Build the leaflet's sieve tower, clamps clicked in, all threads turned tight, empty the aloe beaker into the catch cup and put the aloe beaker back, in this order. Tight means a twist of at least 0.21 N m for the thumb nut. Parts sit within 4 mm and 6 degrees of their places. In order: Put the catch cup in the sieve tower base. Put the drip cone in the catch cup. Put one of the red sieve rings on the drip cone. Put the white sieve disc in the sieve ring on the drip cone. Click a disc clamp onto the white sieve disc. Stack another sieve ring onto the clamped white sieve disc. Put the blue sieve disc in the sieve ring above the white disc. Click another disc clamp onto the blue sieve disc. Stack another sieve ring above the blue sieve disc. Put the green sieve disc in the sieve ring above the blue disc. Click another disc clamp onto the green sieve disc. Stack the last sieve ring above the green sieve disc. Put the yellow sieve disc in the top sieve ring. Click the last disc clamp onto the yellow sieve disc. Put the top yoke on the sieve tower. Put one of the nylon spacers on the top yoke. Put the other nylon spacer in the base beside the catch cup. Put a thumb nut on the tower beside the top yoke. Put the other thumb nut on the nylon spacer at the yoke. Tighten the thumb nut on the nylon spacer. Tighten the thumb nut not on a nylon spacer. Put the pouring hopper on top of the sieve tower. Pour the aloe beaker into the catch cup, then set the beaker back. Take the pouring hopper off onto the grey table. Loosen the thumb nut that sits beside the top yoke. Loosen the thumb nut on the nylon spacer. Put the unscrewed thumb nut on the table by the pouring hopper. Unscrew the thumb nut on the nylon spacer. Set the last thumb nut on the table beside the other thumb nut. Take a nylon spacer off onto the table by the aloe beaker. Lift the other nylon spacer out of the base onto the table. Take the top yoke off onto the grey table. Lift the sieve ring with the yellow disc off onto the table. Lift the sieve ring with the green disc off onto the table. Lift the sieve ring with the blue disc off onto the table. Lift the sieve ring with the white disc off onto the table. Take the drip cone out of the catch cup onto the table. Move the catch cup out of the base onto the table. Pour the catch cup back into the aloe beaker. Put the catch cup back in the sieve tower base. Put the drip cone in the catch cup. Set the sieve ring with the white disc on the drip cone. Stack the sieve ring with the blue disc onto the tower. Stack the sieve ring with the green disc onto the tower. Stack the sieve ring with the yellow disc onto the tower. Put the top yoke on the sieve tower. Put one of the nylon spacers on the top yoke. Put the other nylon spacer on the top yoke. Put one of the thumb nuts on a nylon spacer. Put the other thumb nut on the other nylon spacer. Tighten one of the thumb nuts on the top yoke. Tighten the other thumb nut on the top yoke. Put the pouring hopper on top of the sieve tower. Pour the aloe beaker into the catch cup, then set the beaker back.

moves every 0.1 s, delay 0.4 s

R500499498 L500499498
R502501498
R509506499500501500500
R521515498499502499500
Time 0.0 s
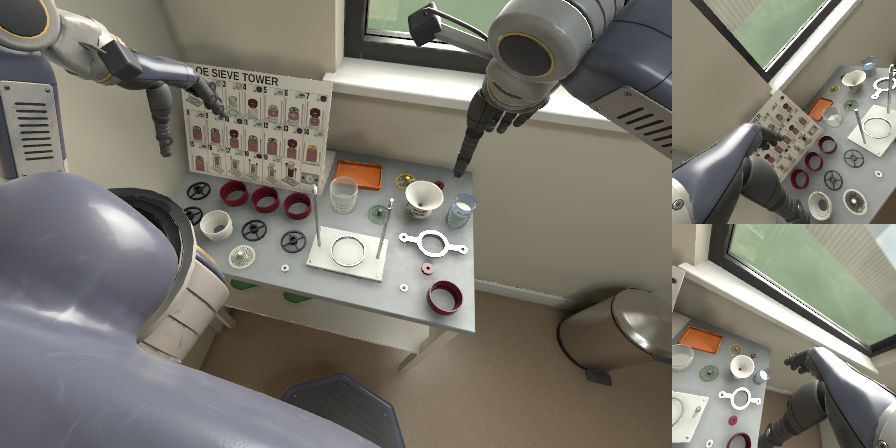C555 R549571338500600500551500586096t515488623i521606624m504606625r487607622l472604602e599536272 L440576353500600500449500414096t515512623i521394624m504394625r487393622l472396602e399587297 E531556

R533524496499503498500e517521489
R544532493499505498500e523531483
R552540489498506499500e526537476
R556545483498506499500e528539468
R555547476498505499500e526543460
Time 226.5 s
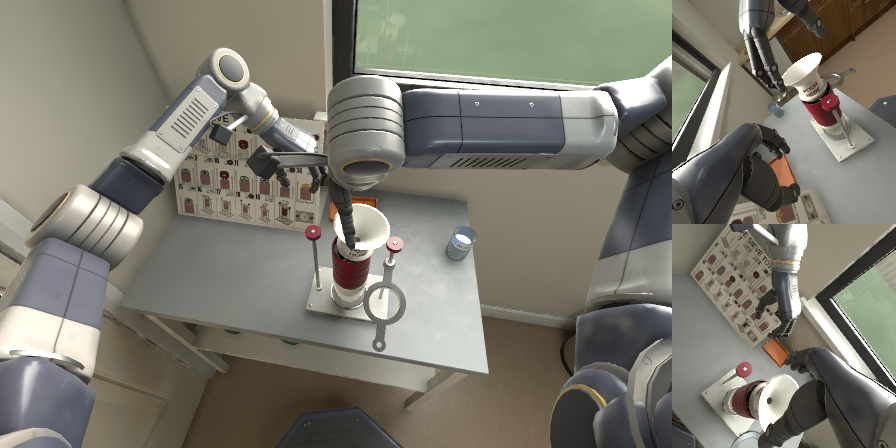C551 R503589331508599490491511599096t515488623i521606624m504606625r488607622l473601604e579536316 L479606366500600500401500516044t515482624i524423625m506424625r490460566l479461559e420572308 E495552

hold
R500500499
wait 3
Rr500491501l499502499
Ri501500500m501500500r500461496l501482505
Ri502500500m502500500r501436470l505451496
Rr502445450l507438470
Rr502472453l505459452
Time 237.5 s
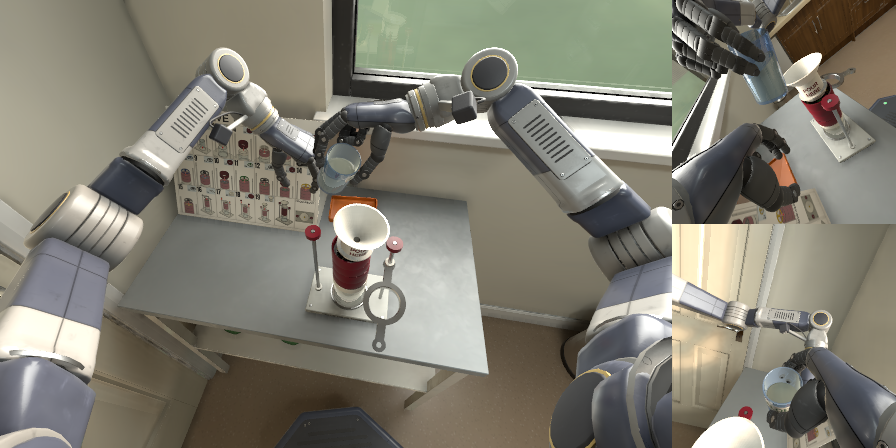C551 R499577344453584473413461531047t515515624i524576625m506577626r490543556l478542551e598576303 L479606366500600500401500516044t515482624i524423625m506424625r490460566l479461559e419572307 E495552

R503506494514500507500t500522497i499495500m500485496
R503506493516500508500t501526495i499493499m500483495
R502505493516500508500t501527495i499492499e502525481
R502504493516500507500e501523481
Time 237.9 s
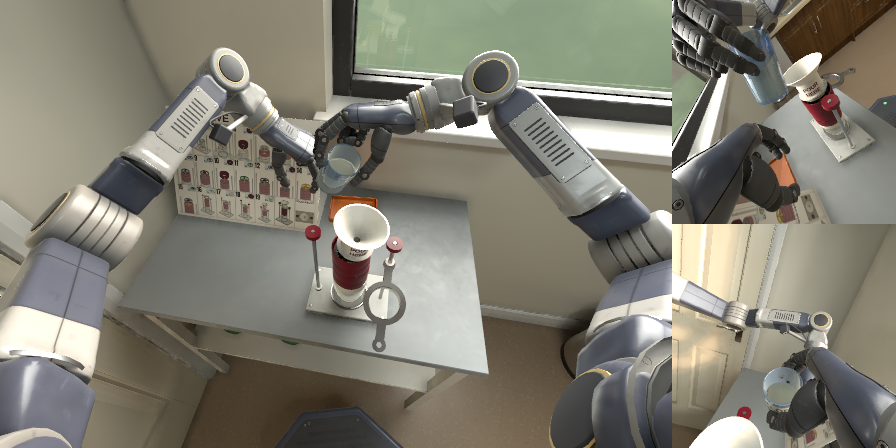C551 R499578344451584477414458530047t515514624i524576625m506577626r490543556l478542551e598577303 L479606366500600500401500516044t515482624i524423625m506424625r490460566l479461559e419572307 E495552

R502504494515500507500t501526495i500493499e498523483
R501504496513500506500
R501503497511500505500t500524495i500494499m499484495
R501501497511500505500
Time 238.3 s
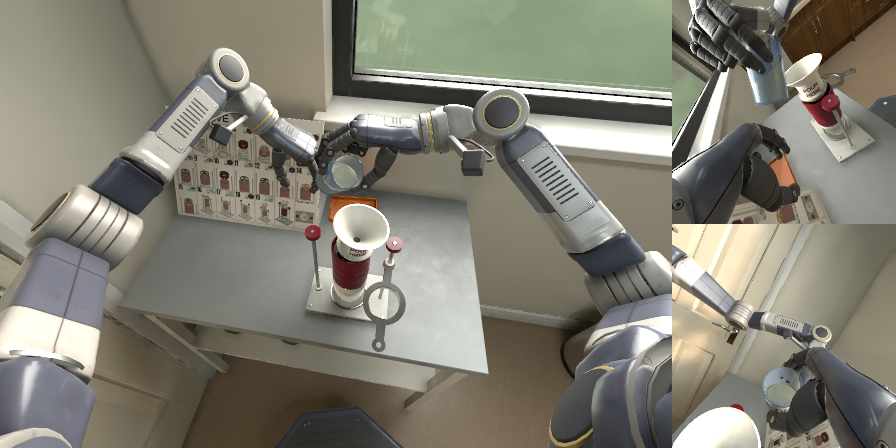C551 R500581343441581496420442518047t515514624i523576625m506577626r490543556l478542551e599588295 L479606366500600500401500516044t515482624i524423625m506424625r490460566l479461559e419572307 E495552

R501501496511500506500
R501502495511500506500
R501501495511500505500
R501501496512500505500
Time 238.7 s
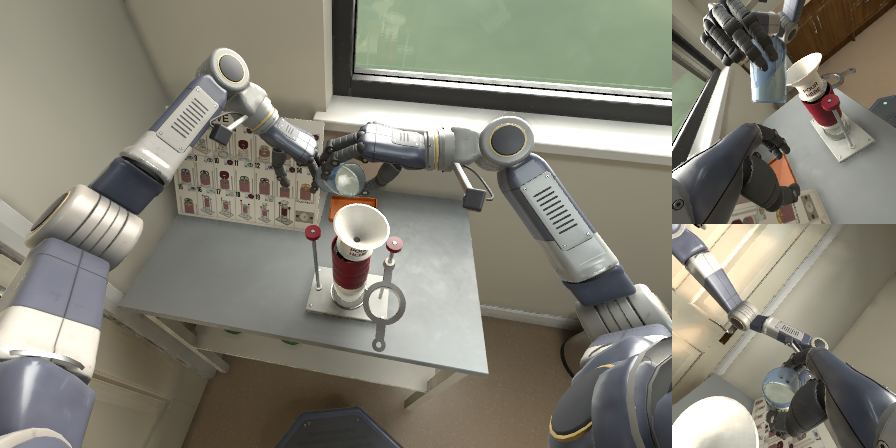C551 R500582342434574511426433506047t516514624i524575625m506577626r490543556l478542551e598598288 L479606366500600500401500516044t515482624i524423625m506424625r490460566l479461559e419572308 E495552

R501501496512500505500e491514487
R501501495511500505500e491513487
R501500495511500505500e490514488
R501500495511500506500e488514489
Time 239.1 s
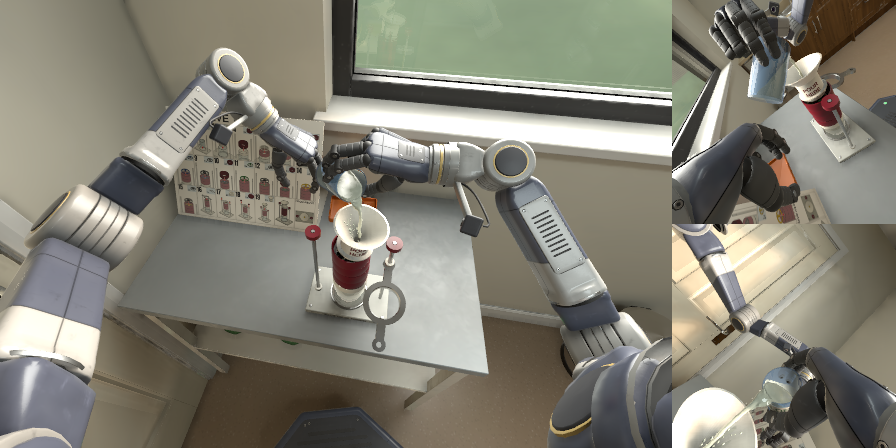C551 R501582341428565523432427494047t516514624i524576625m506577626r490543556l478542551e595606282 L479606366500600500401500516044t515482624i524423625m506424625r490460566l479461559e419572308 E495552

R501500495511500505500
R502500495511500505500
R502499495511500505500t500523496
R502499495511499505500
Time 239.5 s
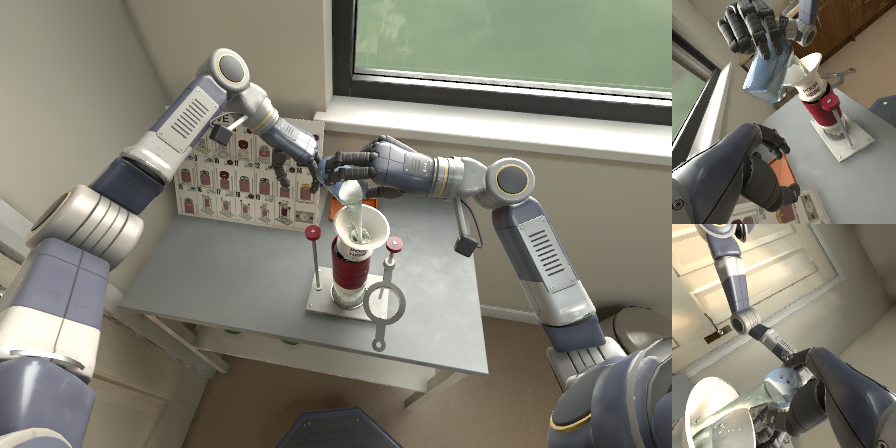C551 R501582340423554533438424481047t516514624i524576625m506577626r490543556l478542551e591613275 L479606366500600500401500516044t515482624i524423625m506424625r490460566l479461559e419572308 E495552

R501498494511499505500
R501499494511500506500
R502499494511500506500
R502499494511500505500
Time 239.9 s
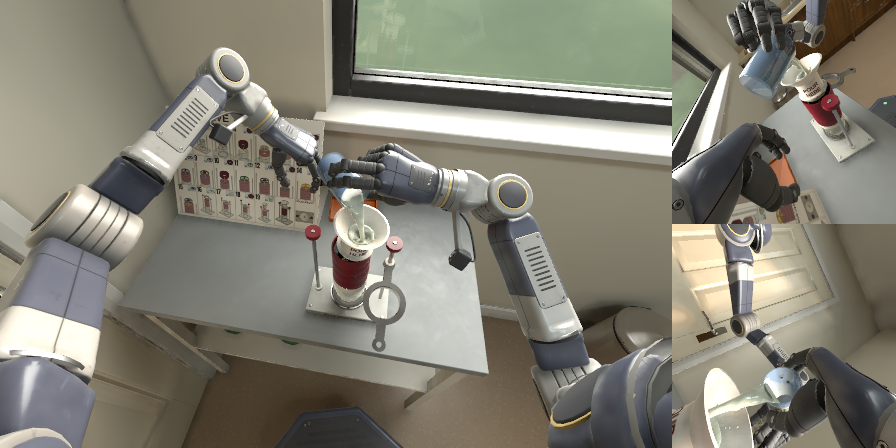C551 R502582339419541541445423468047t516514624i524576625m506577626r490543556l478542551e585618270 L479606366500600500401500516044t515482624i524423625m506424625r490460566l479461559e419572308 E495552

R502499495511500505500
R502500495511500505500
R501500494511500505500
R501500494511500505500
